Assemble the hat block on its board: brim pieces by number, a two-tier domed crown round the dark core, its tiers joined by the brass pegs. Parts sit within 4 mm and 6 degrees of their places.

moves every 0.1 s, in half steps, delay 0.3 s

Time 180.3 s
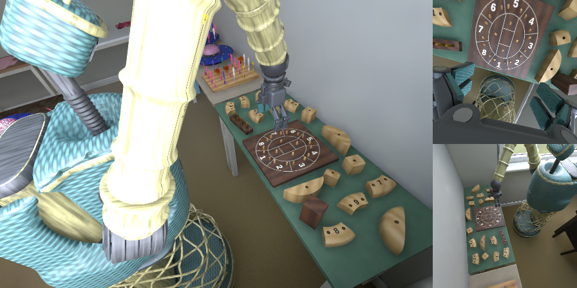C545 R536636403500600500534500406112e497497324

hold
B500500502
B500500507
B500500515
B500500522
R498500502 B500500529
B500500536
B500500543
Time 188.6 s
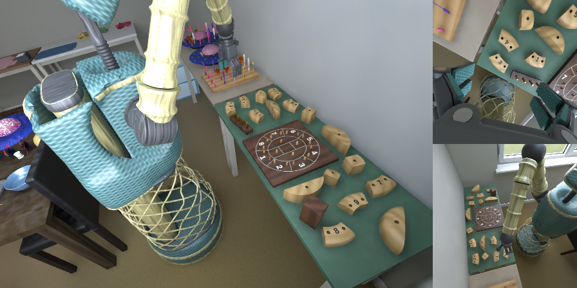C545 R504636507500600500553500415112e483497425

B500500461
B500500468
B500500475
R498500502 B500500482
R498500504 B500500489
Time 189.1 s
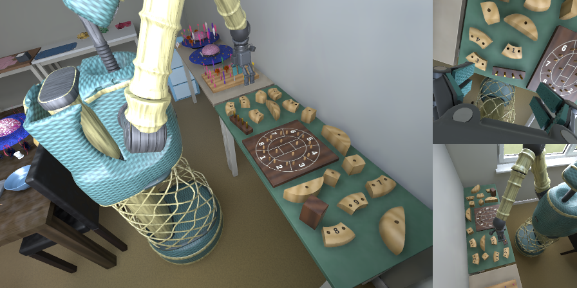C545 R518636485500600500537500407112e482497407

hold
hold
R500502500500498500500 B500500500
R502512502500492500500
R504526504500480500500
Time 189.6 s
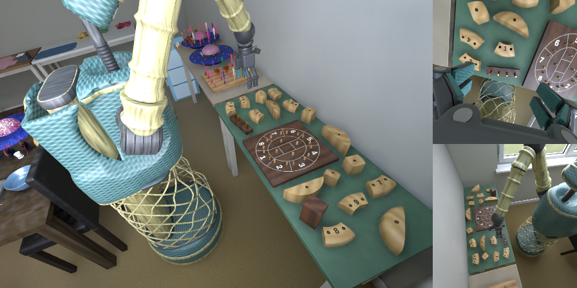C545 R521636480500600500533500406112e481497401

R511542507500458500500
R515552511500438500500
R519556513500428500500
R519558515500424500473e582556494
R519558515502422500500e579560490
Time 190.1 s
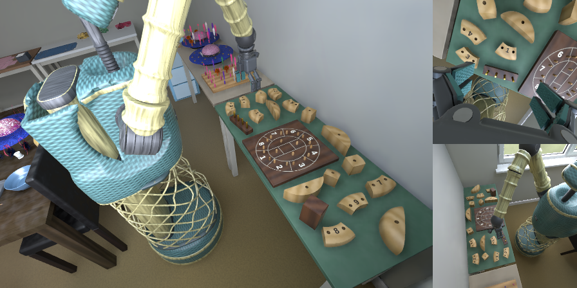C545 R522643481500600500554500416112e487500402

R519558513502422500500e574560493
R519560513502422498500e570562497
R517562515502422498500e566566499
R519566515500424500500e564572501
R517570513500428500500e558572504
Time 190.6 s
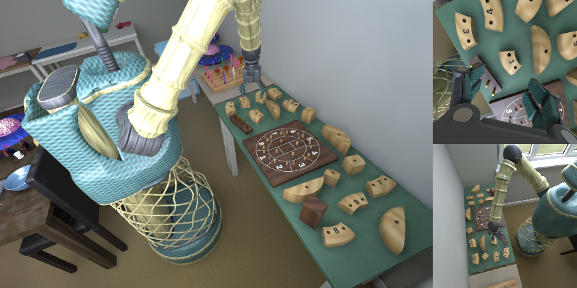C545 R528659484499600500597501475085e509516401

R513564509502444498500e545560509
R508552505500462498500
R504532504500480500500
R500518502
R500508500
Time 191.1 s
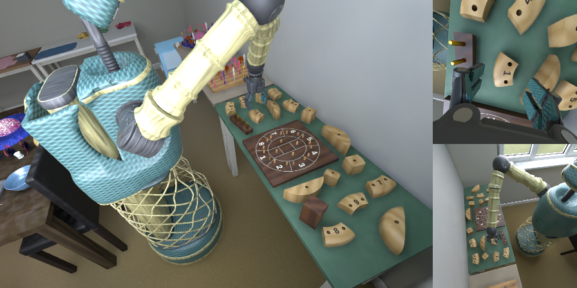C545 R532677487500600500592500538085e525535402

hold
hold
R498510500
R496524498
R494538496500498500500
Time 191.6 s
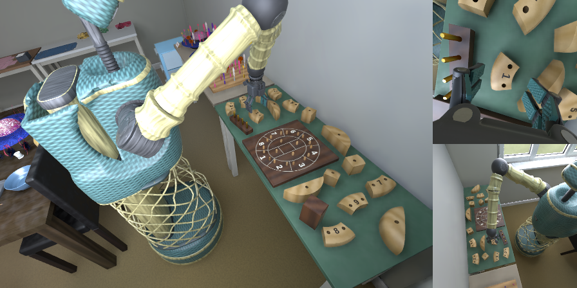C545 R532681488499600500590501543085e528539403

R492546499
R494550498
R498546500e508526523
R498534500e507520516
R500522500e505512510
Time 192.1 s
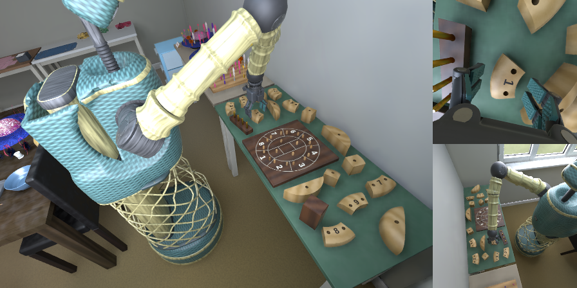C545 R531689487499600500590501544085e529542408

R500510500e500506506
Re500500500
hold
R500500498500500498467
hold
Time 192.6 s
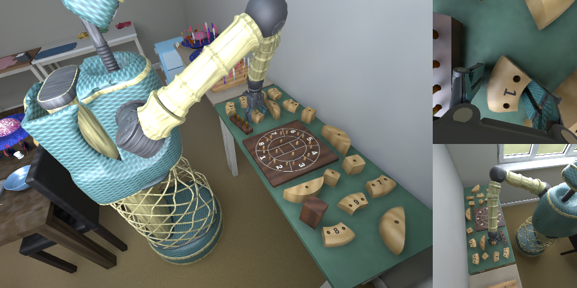C545 R531697487499600500590501544085e530547412

R498500500500500500500
hold
hold
hold
R500500502
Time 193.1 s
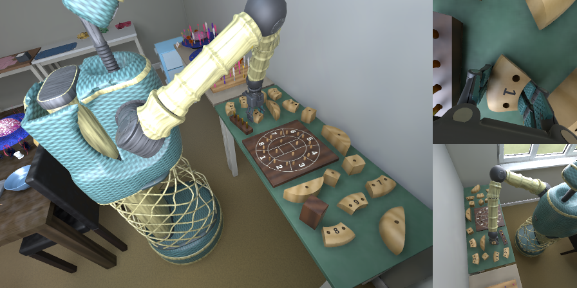C545 R531697487500600500590500544060e530546412

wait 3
R500484498
R500466494
R501442480e493464454
R501424462500502500500e489452433
R499424438e486446417
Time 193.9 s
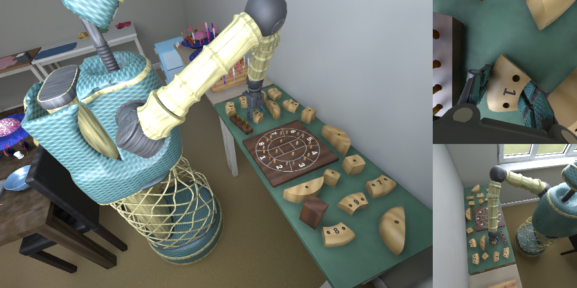C545 R531696487500600500590500544060e530546411

R500436418500504500500e485450407
R503454404
R502470396498504502500
R502484392498504502500
R502494392498504500500e486478415
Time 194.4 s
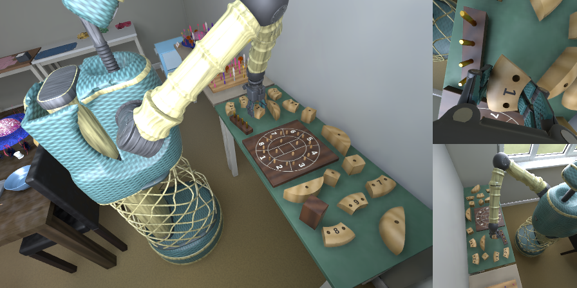C545 R531679474500600501591499542060e526533393

R500502392498504500500e486484417
R502506390498504500500e484488419
R502512392498506500500e484494421
R502518392e486498425
R502524396498504500500e487500431
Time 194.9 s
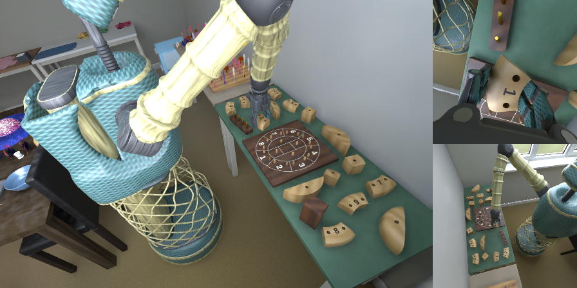C545 R531674444500600501592500539060e522525367

R501528402498504500500e490504441
R500528424e493506458
R500524450498502498500e498506478
R500518472e504506494
R499512488e504502504
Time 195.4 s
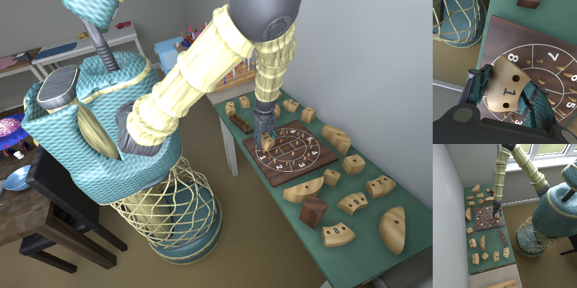C545 R532680415499600501594500535060e518525346

R500508496e502502506
Re502502502
hold
hold
hold
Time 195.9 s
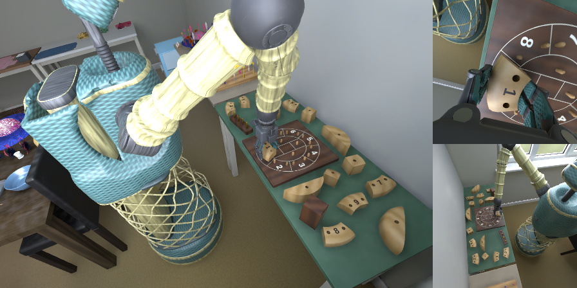C545 R532685407500600500594500534060e519526343

R492504503500502500500
R488512503
R490518503500502500500
R496520502
R498522500
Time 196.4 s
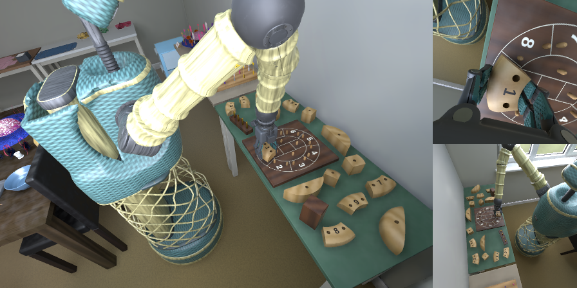C545 R531686408500600500594500533060e519526344

R498524500
R498524500
R498522500
R498514500
hold
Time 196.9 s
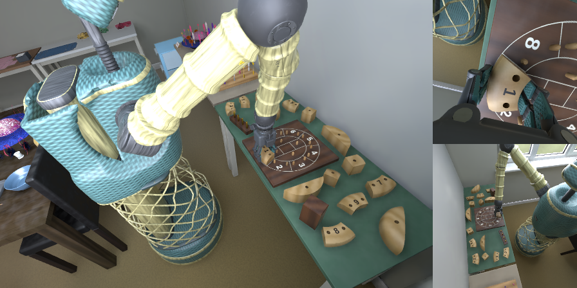C545 R530691408500600500595500532060e522528350

hold
R498508500500500500517
R500502502
hold
hold
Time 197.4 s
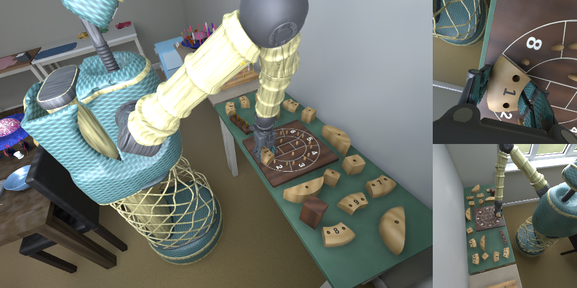C545 R530692408500600499595501533060e523529350

hold
hold
hold
R500484500
R500466500
R500440502e465474455
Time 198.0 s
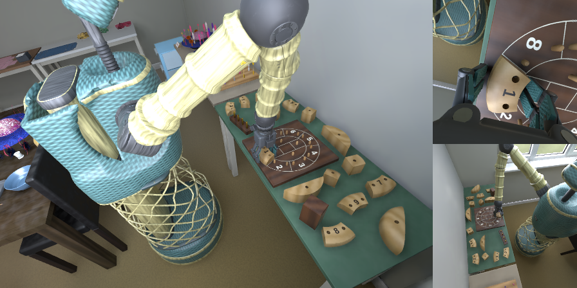C545 R530692408499600500595501533077e523529351

R503424512e458470447
R511436545e477480488
R522460583e507494536
R530478602500502500500e523504562
R530486604e527510570
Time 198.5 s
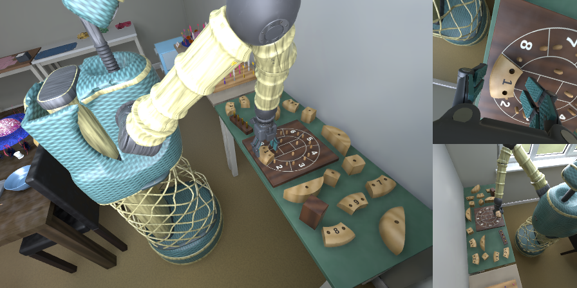C545 R530680409500600500594500533077e516524342

R528488602e527514572
R528492604e525518572
R530496604e525520572
R530496604e523522572
R530496602502502500500e521524573
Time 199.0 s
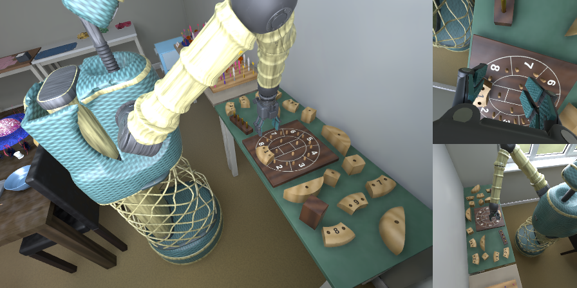C545 R538673434500600500595500532077e520525358

R528498602e519526573
R530498602e517528573
R530500602e515532573
R530502602502502498500e513534573
R528502602e512536575
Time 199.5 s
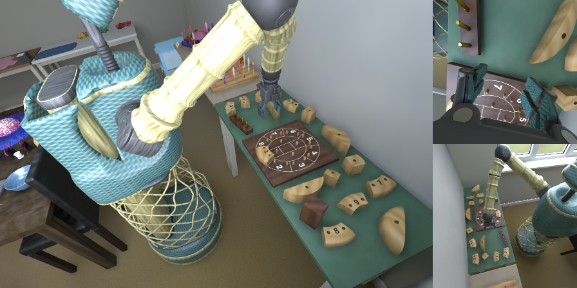C545 R546672463499600500595501531077e527531379

R530502602
R530504602
R529506600500502500500
R530508602
R530510602e503556574
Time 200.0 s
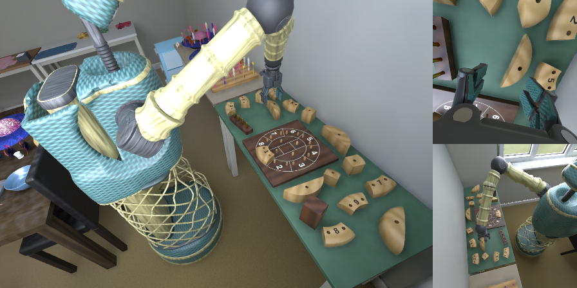C545 R554672491500600500595500530077e530541400

R529512600e501560572
R529518596502502498500
R527522590
R521522573
R516522549
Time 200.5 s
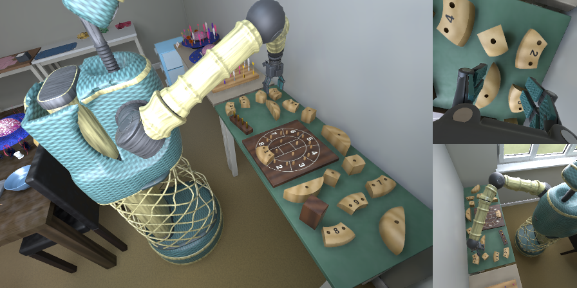C545 R562674519499600499596501529077e531556421

R510518525
R505512510
R502506502
hold
R500500498
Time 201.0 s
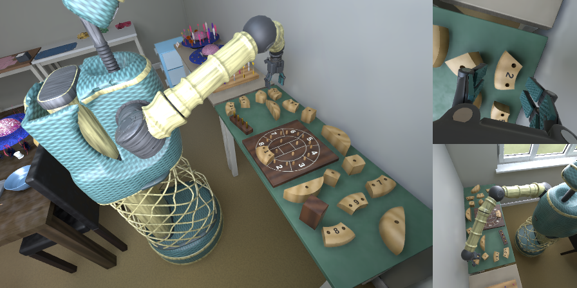C545 R567680537499600499596501529077e529569437

hold
hold
R500500500
R500502500
R500510500
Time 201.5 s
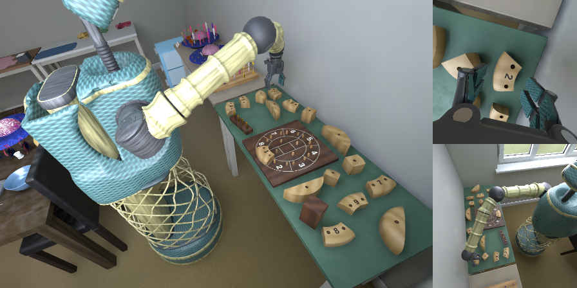C545 R567681537500600500596500529077e529569437

R500522500
R500538500
R500548500e508532505
R500550500
R500546500
R498536500
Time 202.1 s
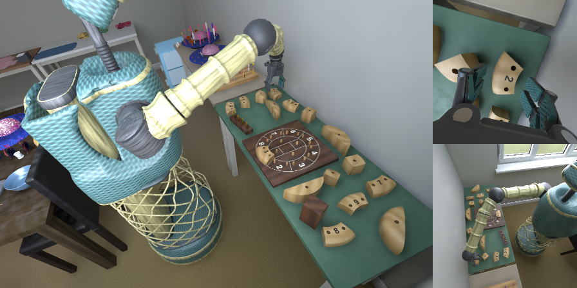C545 R567686537500600500596500529077e529572438

R498522502
R500508500
R500502500500498500500
R500500500
R498500500500500500473
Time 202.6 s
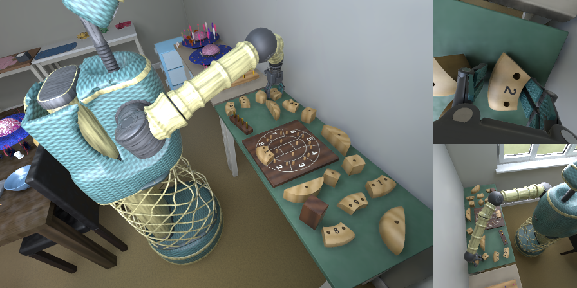C545 R567696537500600500596500529077e530579440

hold
hold
hold
R500500500
hold
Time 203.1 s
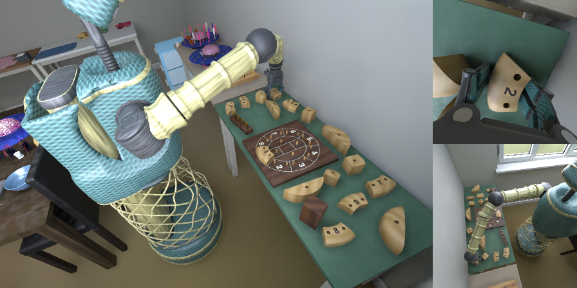C545 R567697537500600500596500529060e530579440

hold
R500486500
R500468498
R499438492500498500500
R497418482500496500500e502446468
R493422454500492500500
R488438423500488500500
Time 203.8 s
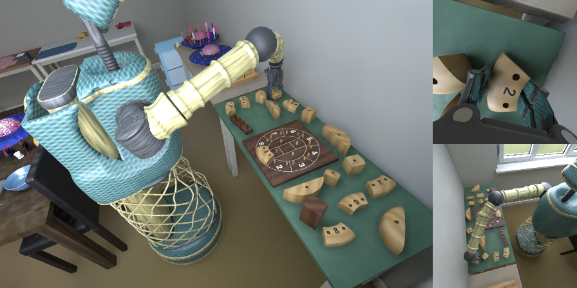C545 R567694537500600500596500529059e530577439

R487452407500484502500
R484464399498482502500
R484476397498482502500e513452407
R484482395498482502500e511460405
R484486393498482500500e507462405
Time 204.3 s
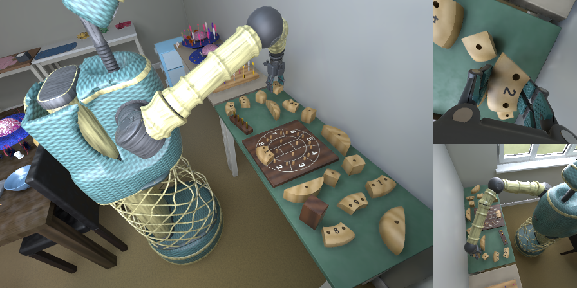C545 R565676522501600501592499538059e532558423

R484488393498482500500
R484492393498480502500
R484494393498480502500
R484496393500482500500e497478404
R484498393500482500500e497484402
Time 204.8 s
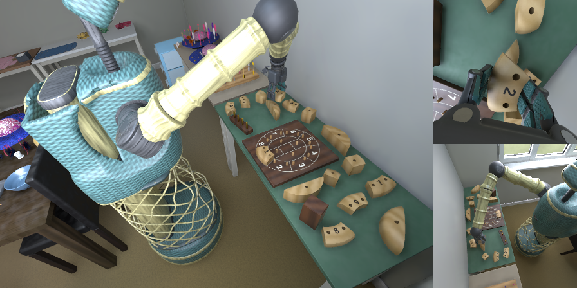C545 R560670493501600500585499553059e534546397

R484500393498482500500e493486404
R484502393498482500500e491490404
R484502393498480502500
R484504393498480502500
R484506393498482500500
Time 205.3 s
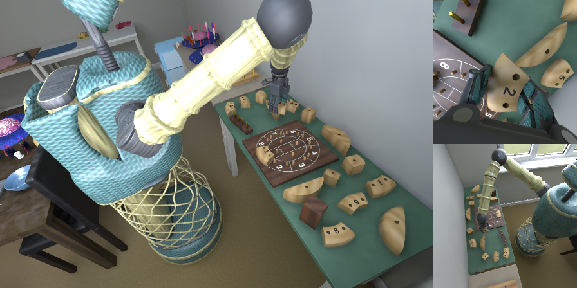C545 R556670464500600501574499568059e533540370

R484508393498482500500e479504401
R484508395498482500500e476510397
R484510393498482500500e471510400
R484512395498482500500e467514402
R484516395498482500500e465520402
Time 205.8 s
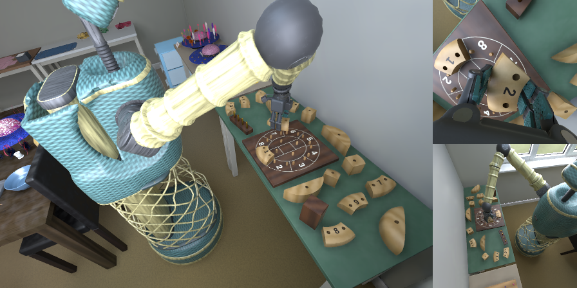C545 R551671434500600501560499580059e528539343

R486520397498482500500e465524404
R487522403498484500500e463524412
R488524425498488500500e471522436
R492524448498492500500e483520459
R496518472498494500500e495512482
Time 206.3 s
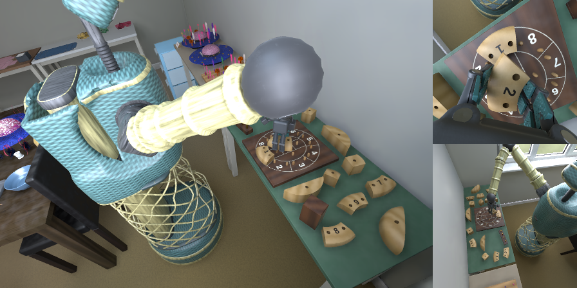C545 R547675405500600501545499589059e519544314

R499512488e500506494
R500506498e502504502
R500502500e502502502
Re500498502
hold
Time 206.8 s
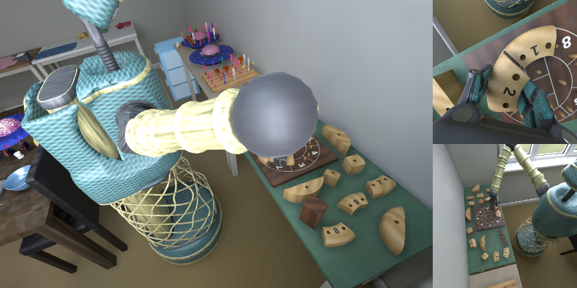C545 R545680393500600500538500593059e515549303

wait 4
R498498502
hold
R500498502
hold
hold
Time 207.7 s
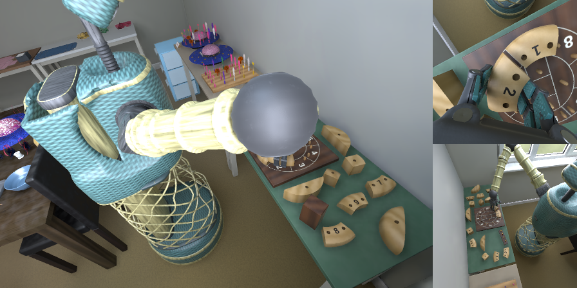C545 R545681392500600500538500593059e515549303

R496508502
R494516504
R496522504e513510509
R496524502e513510509
R498524502500502500500e513508509
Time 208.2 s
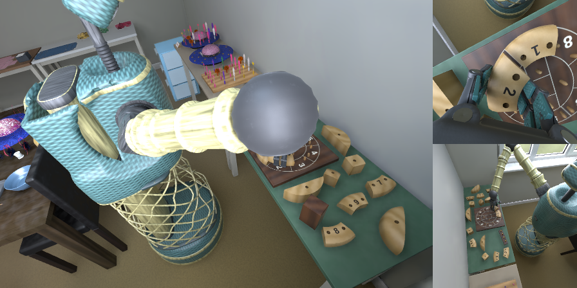C545 R545681393500600500538500593059e515549304

R498522502e513510509
R498522502e513512507
R500522500e513512507
R500524500e513510509
R498522500e511508509
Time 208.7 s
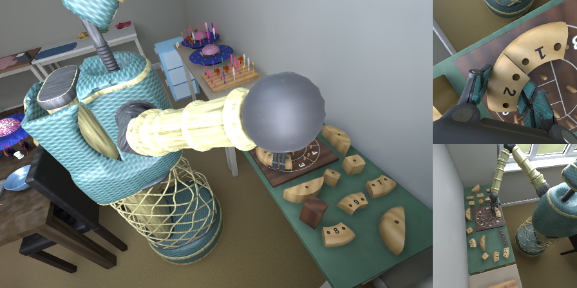C545 R544688393499600500539500592059e519551307

R498514500e507506508
Re504504506
hold
hold
R498506500500500500516
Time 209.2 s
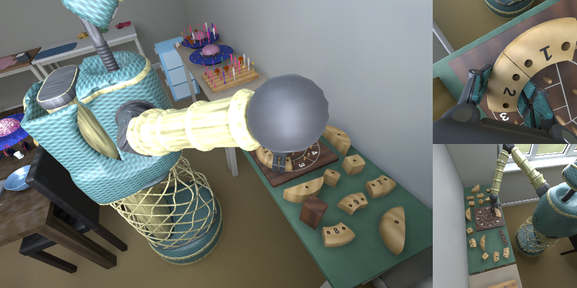C545 R544692393499600500539500592059e521553308

R498502500
R498500500
hold
hold
hold
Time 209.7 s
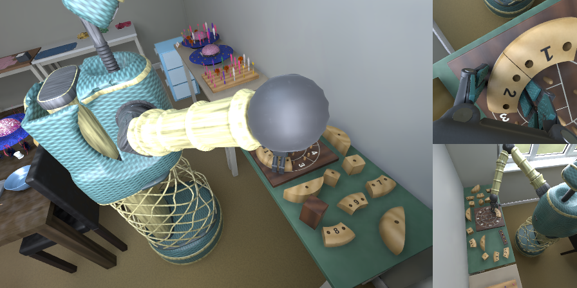C545 R544692393499600500539500592076e521553308

hold
hold
R500486502
R500468502
R498440500e470478478
R496420506498502500508e464470477
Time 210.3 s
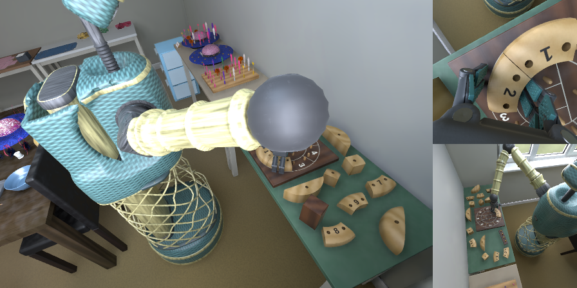C545 R544691393499600500539500592075e520553308

R487422535500508500500e479460508
R475436566500516500500e497452544
R466456587498522500500e515452573
R461472595500524500500e525456590
R459482597500526500500e527460598
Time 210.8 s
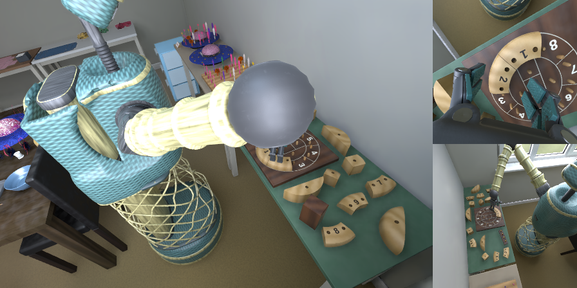C545 R542674398500600501543499590083e514545305

R459490597500526502500
R459494599502526502500
R459496599502526500500e518472609
R459498599502526500500e514478609
R461500601502526502500e510480612
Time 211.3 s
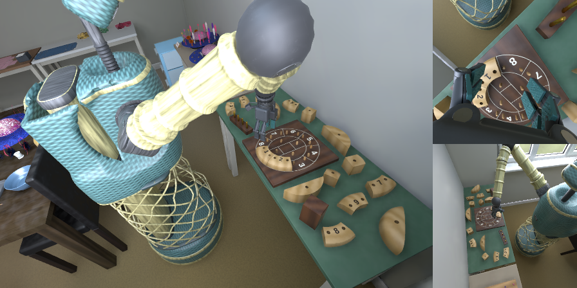C545 R531667424500600499563501578083e519533331

R459504601502526502500e504484612
R459506599502526500500e500488612
R459506599502526500500e496490611
R459506599502526500500e492492609
R461510599502526500500
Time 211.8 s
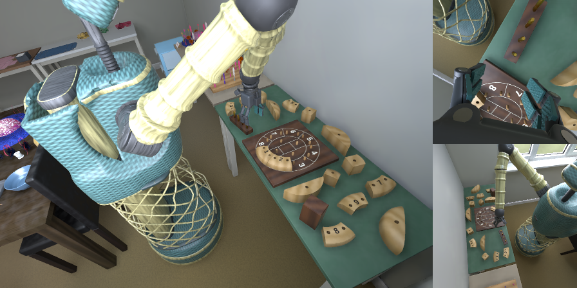C545 R520668451500600499580501559083e522526363

R461512597502526502500
R461512599502526502500
R461514599502526500500e477508602
R461516597502526500500e475512600
R461520595502526500500e473516598
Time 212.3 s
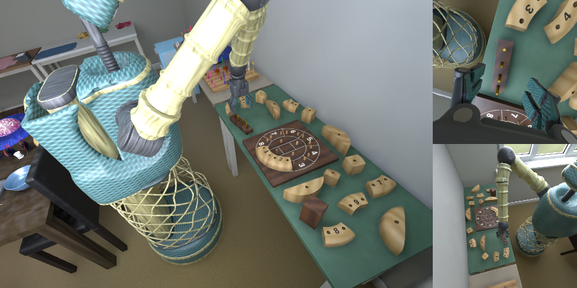C545 R509670478500600499593501537083e519524395

R463524593502526500500
R464528587502522500500
R473528568502516500500
R481526546502512500500
R492518523502508500500
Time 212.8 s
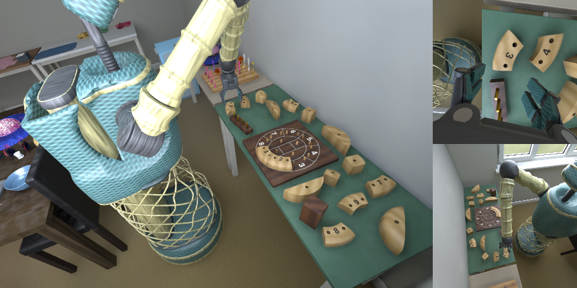C545 R499675504500600499599500513083e511528423

R499510508
R500506502
R500504500
hold
hold
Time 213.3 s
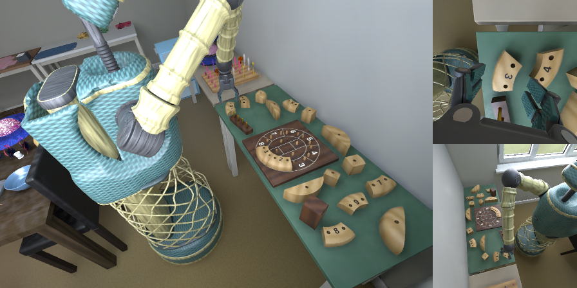C545 R495681513500600500600500505083e506532436

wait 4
R500500498
hold
hold
hold
R500510500
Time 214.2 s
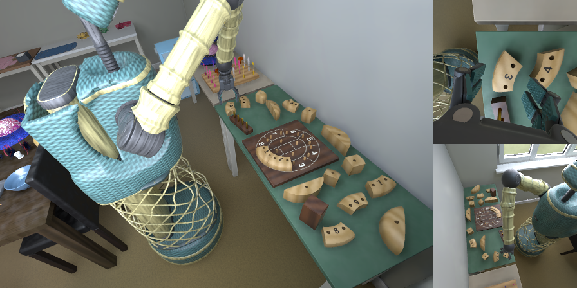C545 R495681513500600500600500505083e506532436

R498522500e507516510
R498536502500502500500
R500548502
R500550500
R498544500
R500532500
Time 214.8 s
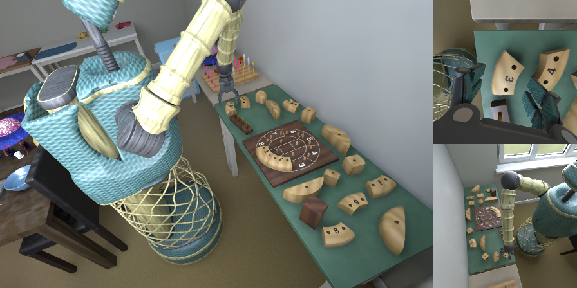C545 R495686513500600500600500505083e507535438

R500522500500500500500
hold
R500502500
R500500500500500500467
hold
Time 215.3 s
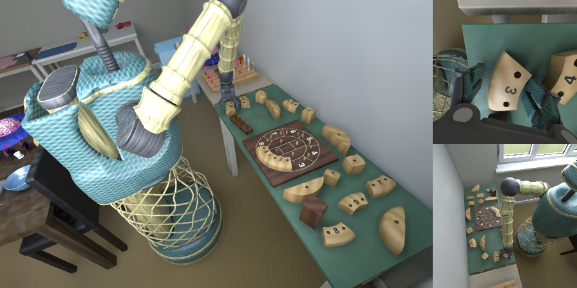C545 R495696513500600500600500504083e507541445

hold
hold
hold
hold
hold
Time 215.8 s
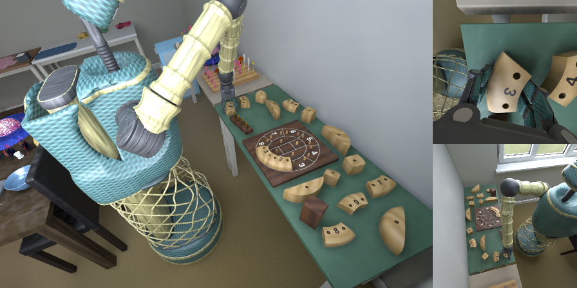C545 R495697513500600500600500504059e507541445

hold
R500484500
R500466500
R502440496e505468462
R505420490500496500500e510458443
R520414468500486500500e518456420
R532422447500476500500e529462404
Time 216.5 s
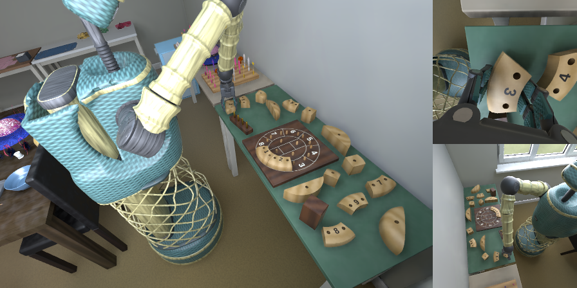C545 R495692513500600500600500504059e507539443

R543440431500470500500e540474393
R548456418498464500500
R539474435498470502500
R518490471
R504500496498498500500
